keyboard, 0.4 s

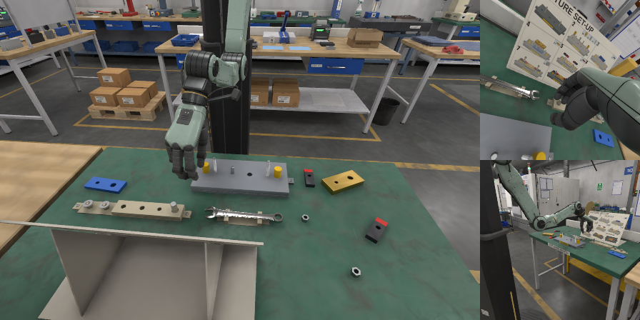R -119 395 460, 1 100 -3, -35 -2 -94, 33, tips 19 30 149, 31 82 150, 8 82 149, -13 48 80. Base. Camera 1367, 0 62 78, 100 0 0

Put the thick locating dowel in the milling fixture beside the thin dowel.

> a53 f27 s50 i1
